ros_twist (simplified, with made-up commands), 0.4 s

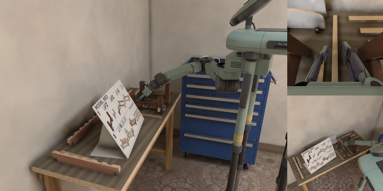R 833 28 36, 68 17 -72, 24 -97 1, 40. Base. Camera -53 1269 660, 52 -77 -36, -83 -55 -2

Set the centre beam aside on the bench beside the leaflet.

twist: {linear: {x: 0.004, y: 0.001, z: -0.014}, angular: {x: 0.00, y: 0.00, z: 0.00}}
gripper: {position: 0.000}
cmd_vel: {linear: {x: 0.000, y: 0.000}, angular: {z: 0.000}}
